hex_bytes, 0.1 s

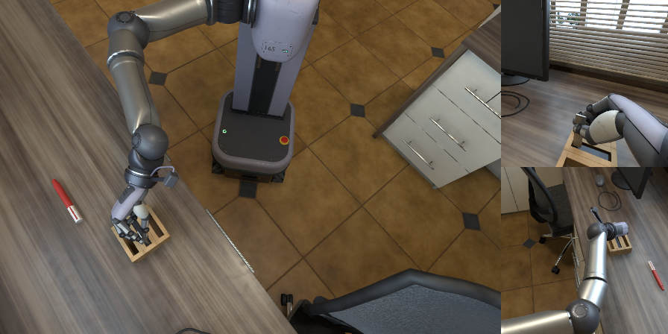R -161 649 115, 32 74 -59, -84 -7 -54, 0, tips 12 34 103, 20 42 105, 4 43 104, -8 36 47. Camera 1086, 10 91 40, 99 -11 0

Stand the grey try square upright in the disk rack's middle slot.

7F37FB816800800800FE1800800800800800800800800800800800800
